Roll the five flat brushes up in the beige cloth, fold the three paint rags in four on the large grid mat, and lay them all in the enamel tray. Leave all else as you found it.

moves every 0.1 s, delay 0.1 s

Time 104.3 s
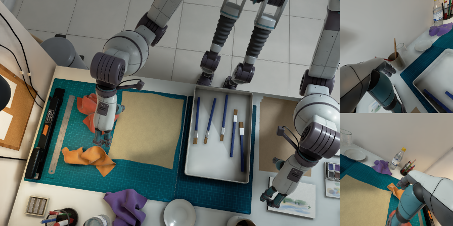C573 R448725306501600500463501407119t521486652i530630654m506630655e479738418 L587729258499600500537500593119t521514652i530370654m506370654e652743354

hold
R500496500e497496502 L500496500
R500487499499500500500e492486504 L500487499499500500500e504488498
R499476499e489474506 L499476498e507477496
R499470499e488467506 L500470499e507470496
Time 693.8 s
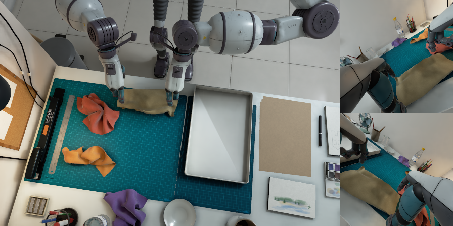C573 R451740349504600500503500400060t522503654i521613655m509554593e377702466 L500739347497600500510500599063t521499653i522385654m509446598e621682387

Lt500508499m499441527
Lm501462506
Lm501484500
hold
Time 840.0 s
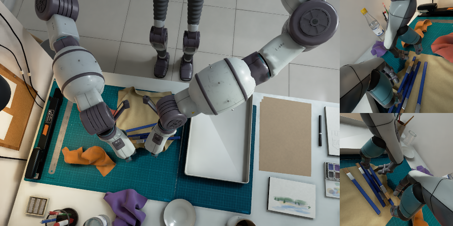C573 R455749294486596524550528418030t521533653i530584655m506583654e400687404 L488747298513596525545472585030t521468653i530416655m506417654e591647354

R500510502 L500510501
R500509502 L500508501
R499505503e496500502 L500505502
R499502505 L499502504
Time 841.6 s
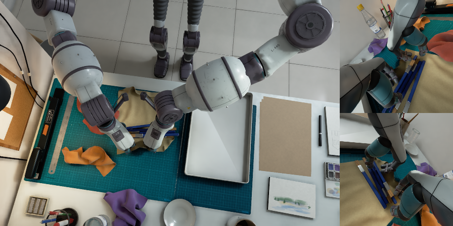C573 R453753303486596523550527418030t521533653i530584655m506583654e394689411 L486752304512596525543473586030t521468653i530417655m506417654e591650355

R498501507 L498501505
R498500506 L498500505
R498499506 L498500505
R498500506 L498500505
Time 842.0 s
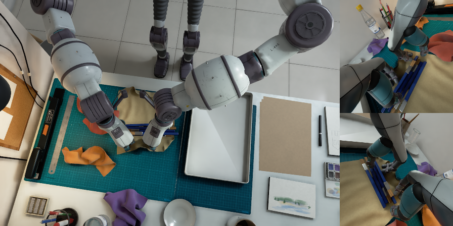C573 R452753305486596523550527418030t521533653i530584655m506583654e392689413 L485752306512596524543473586030t521468653i530417655m506417654e591650355

R498500507 L498500505i500499500
R499500506 L498500504
R499500504
hold
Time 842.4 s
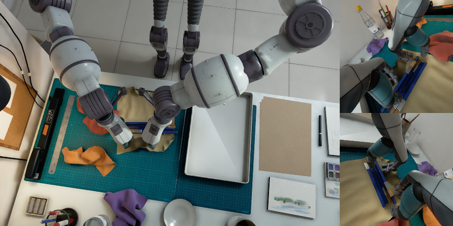C573 R451753308486596523550527418030t521533653i530584655m506583654e391690415 L484752308512596525543473586030t521468653i530416655m506417654e591650355

hold
hold
Li500501500
hold
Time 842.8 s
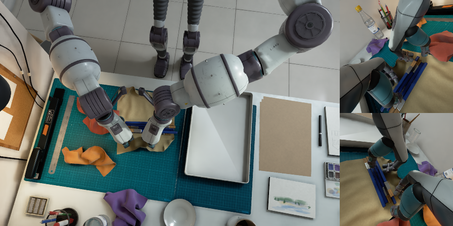C573 R451753308486596523550527418030t521533653i530584655m506583654e390690415 L484752308512596525543473586030t521468653i530416655m506417654e591650355

R500499501 L500499501
hold
hold
hold
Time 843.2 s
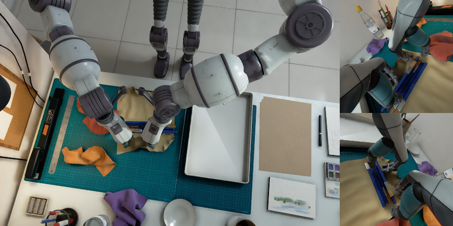C573 R451753308486596523550527418030t521533653i530584655m506583654e390690415 L484751308512596525543473586030t521468653i530417655m506417654e591650355

R500495499 L500495500
R500490498 L500490499
R500486497 L500487497
R500488497500499500500t500499500i500501500m500502500 L500488498500501500500
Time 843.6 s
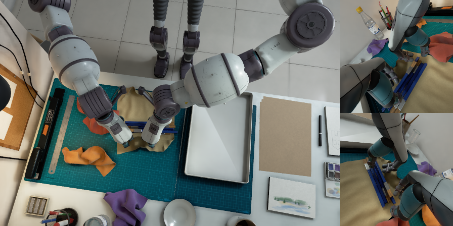C573 R451751308486596523550527418030t521533653i530584655m506583654e390689415 L484749308512596524543473586030t521468653i530417655m506417654e592649355

R501492495499495499500 L502492499500507500500
R501496493498490497500t500498500i500502500m500502500 L505496499499513501500e507492499
R502499492498487496500m500502500 L507500500499517501500
R502499492498487496500t500498500i500502500 L507500500500518502500
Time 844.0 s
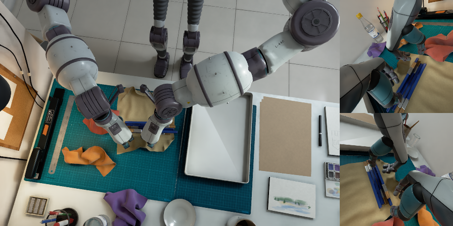C573 R451747306486597522554526420032t521532653i530584655m506585654e390688413 L485746307514596523549473583030t521468653i530417655m506417654e593647355

R502498492497487496500t500498500i500502500m500502500 L507499500500518502500
R502499492497487496500 L507499500499517502500
R502499492498487496500t500497500i500502500m500502500 L507499500499517502500
R503499492498487496500 L507499500500517502500
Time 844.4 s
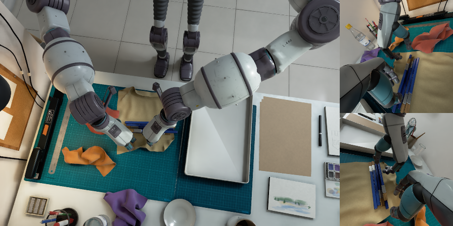C573 R452747303487598516570520431037t521530653i530587655m506587654e391687412 L488746307517597518569475568030t521468653i530417655m506417654e597645355

R502498492497487496500t500497500i500503500m500503500 L508499500500518501500e506494501
R502499492497487497500i500502500m500502500 L507500500499518501500e505495500
R501499492498487497500t500497500i500503500m500503500 L507499500499517502500e505497501
R501500492498487496500t500498500i500501500m500501500 L507500501500517502500
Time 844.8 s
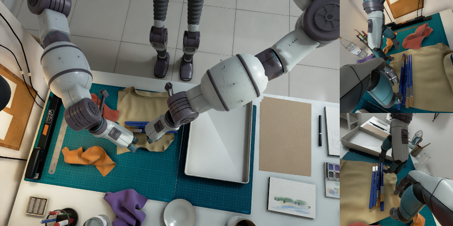C573 R454746299491599509584513447043t521527653i530590655m506590654e393686408 L491745307519598511586478546030t521468653i530417655m506417654e600643356

R502498491497487496500t500497500i500503500m500503500 L508499501500517502500
R502499492498486496500i500501500m500501500 L508500501500518501500
R502500493498486497500t501497500i499503500m500503500 L508501501500518501500
R502498491498487497500i499501500m500501500 L507498500499518501500
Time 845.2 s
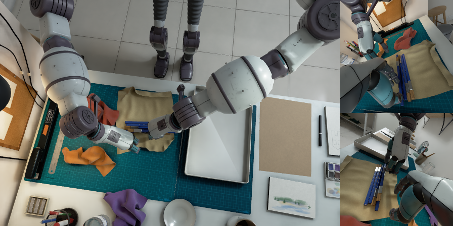C573 R455746296495600504593506465048t521524653i530592655m506592654e396684404 L494746307519598506595480523030t521468653i530417655m506417654e602644357

R502499491498487497500t500497500i500503500m500503500 L507499500499517501500
R501499492498488497500 L507500501500516501500
R501500496498492498500 L505500500500510501500
R500499498499497499500 L502500500500504500500
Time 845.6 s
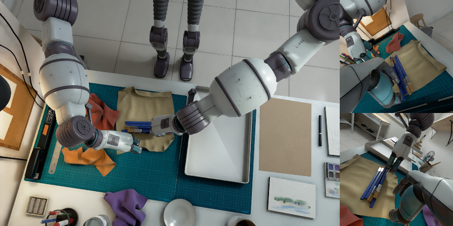C573 R456746292499600501598501483053t521521653i530595655m506595655e401682399 L497745307518598500598482499030t521468653i530417655m506417654e603646358

hold
L499500500
R500501500t500501500i500499500m500499500 L500500499500500501500t500502500i500497500m500498500e500498499
R501504500500499500500 L500500500500500503500t500505500i500494500m500494500
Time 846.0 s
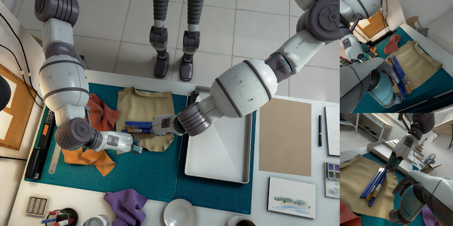C573 R456745291500600500599500485054t521520653i530595655m506596655e402682398 L497745307517598499598483496030t521468653i530417655m506417654e603647358

R502507500500498500500 L500500500501500505500t500502500i500498500m500498500
R503508500500497500500 L500501500501500507500t501504500i500497500m500496500
R503508500500497500500t500501500i500499500m500499500 L501501499500500508500t501502500m500499500
R503508499500497500500t500503500i500498500 L501501500500500508500t500505500i500495500m500495500
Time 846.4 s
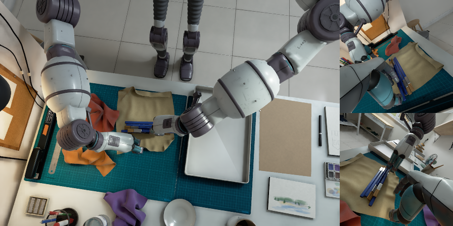C573 R456748291500600500599500488053t521521653i530595655m506595655e403683398 L497745307511599500599489495037t521471653i530413655m506413654e605648359

R502509500500497500500t500501500m500499500 L500500500500500507500t500501500i500499500m500499500
R502509500500497500500t500501500i500498500m500499500 L500501500501500507500t500504500i500496500m500496500
R502508500500497500500t500505500i500496500m500498500 L500501500501500507500t500506500i500494500m500494500
R502506499t500500501i499500500m500499500 L501504500500500506500t500510500i500490500m500490500
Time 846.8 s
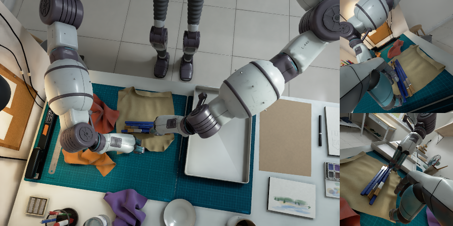C573 R457751291501600500600499492050t521523653i530593655m506594654e406683396 L496745307501600500600499495044t521474653i530410655m506410654e609653363

R501505500i500501500 L501506500500500505500t500511500i500489500m500489500
R500504500t500498500 L501508501500500504500t500511500i500489500m500489500
R499504500 L501508500500500504500t500509500i500492500m500492500
R499503500 L501507500500500503500i500495500m500495500
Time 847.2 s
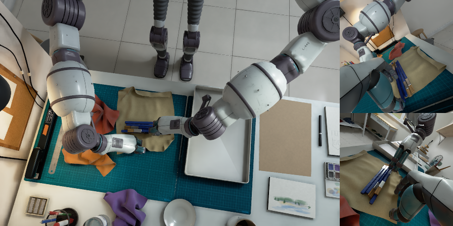C573 R458753291501600500600499494048t521523654i530592655m506593654e407683396 L497747307494600501600506495066t521485653i530399655m506398654e611657366

R500504500 L502509500500500503500
R500504500 L501508500500500504500
R500503500t500502500i500498500m500498500 L501508500500499504500
Rt500504500i500497500m500499500 L499505500e500503501
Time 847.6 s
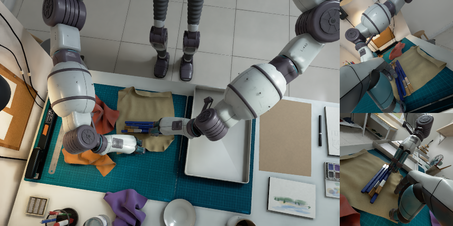C573 R458755291501600500600499494048t521523653i530592655m506593654e408684396 L497750307489599500599511495079t521492653i530392655m506392654e612661368

R499502500t500508499i500495499m500498499 L497501500
R498502500t501512498i500492498m500496499 L496500500
R497502500t501512498i500493499 L496501500
R498501501i500495500m500497500e497497499 L496501500
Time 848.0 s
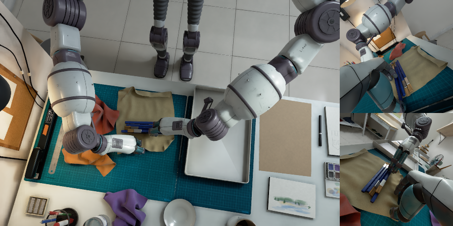C573 R457755291500600500600500494038t522529652i530587654m506590654e408684396 L496752307486599500599514496079t521492653i530392655m506392654e612662368

Rt500506499i500496500m500497500e497497499 L496500500
R498501500t500504500i500496500m500497500 L496500500
R498501500t500504500i500496500m500496500 L496501500
R497501500t500504500m500496500 L496500500
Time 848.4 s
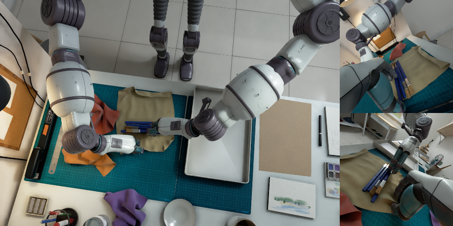C573 R457755291500600500600500494026t522538651i530582654m506586654e407683396 L494752307486599500599514496080t521492653i530392655m506392654e610662368

R497501500t500504500i500495499m500496500 L496500500
Rt500504500i500495499m500496500 L496501500
R498501500t500504499i500495499m500497500 L497500500
R498500500t500504499i500496499m500497499 L497500500
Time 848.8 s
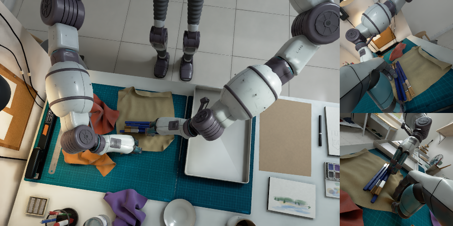C573 R456755291501600500600499494015t522543651i530578653m506581654e407683396 L493752307486599500599514496080t521492653i530392655m506392654e609663367

R497500500i500496499m500497499 L496500500
Ri500497500 L496500500
R498500500t500502500m500498500 L496500500
Ri500499500 L496500500
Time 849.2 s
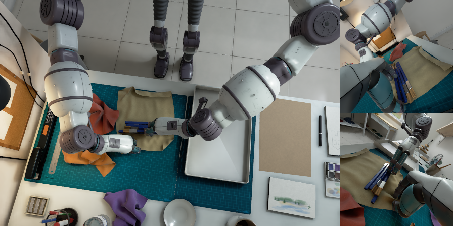C573 R455755291501600500600499494008t523547650i530573652m506578653e406683396 L491752307486599500599514496080t521492653i530392655m506392654e608663367

R498500500t500502500i500498500m500498501 L496501500
Rt500502500i500498500m500498500 L496501500
R498500500i500498500m500498500 L497500500
R498500500t500502500i500497500m500498500
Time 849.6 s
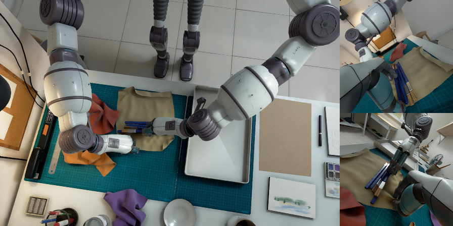C573 R454755291501600500600499494004t523548650i530572653m506576653e406683396 L490752307486599500599514496080t521492653i530392655m506392654e607663366

R498500500t500502500m500498500 L500499500
R498500500t500503500m500498500 L501498500
Rt500503499i500497499m500498500 L502497500t500498500i500501500m500502500
Rt500504499i500496499m500498500 L503493499t500496500m500501500
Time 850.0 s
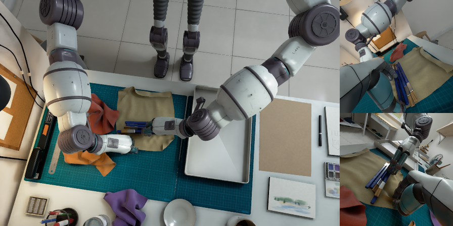C573 R453755291501600500600499494001t523550651i530570653m506573653e406682396 L489751307486599500599514496080t521492653i530392655m506392654e607663366

Rm500498500 L503489498t501492500i500503500m500502500
L503486498t500497500i500502500m500503500
Rt500504499i499495499m500498500 L502488499i500500499m500501500e504491497
L501493499t500496500i500503500m500502500
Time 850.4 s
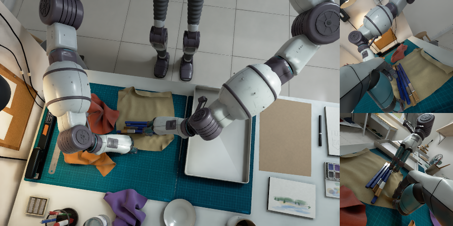C573 R453755291501600500600499494000t523550651i530570654m506571653e406682396 L491747307486599500599514496072t522486653i530394655m506394654e609661366

Rt500505499 Lt500501500i500501500
R499500500i500495498m500499499 Lt500501500i500502500m500502500
Rt500506498m500499499 Li500501500
Ri500494498
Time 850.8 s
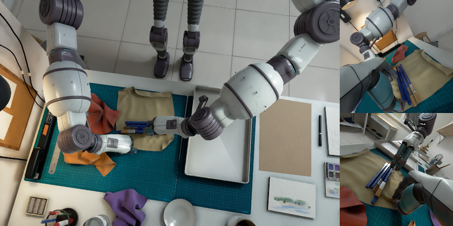C573 R453755292501600500600499494000t522550651i529569654m506570653e406683396 L491746307486599500599514496070t521486653i530396655m506396655e610659366

Rm500499500 L500499500
hold
L500499500
hold
